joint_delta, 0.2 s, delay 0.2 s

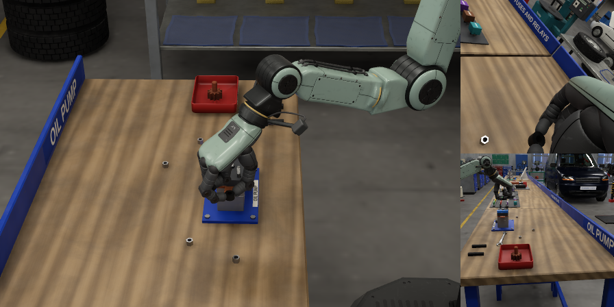R joints -28 8 104 2 -75 -4, 554 280 939, 1 0 -100, 85 52 0, 6, tips 22 37 129, 24 71 130, 8 52 81, -14 50 72. Torso joints 759. Base. Camera 471 1494 1859, 5 -83 -56, -100 -5 -2

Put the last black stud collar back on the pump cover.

R640491546687401216497t500501499i500498499m500500500r500500500 B500500500
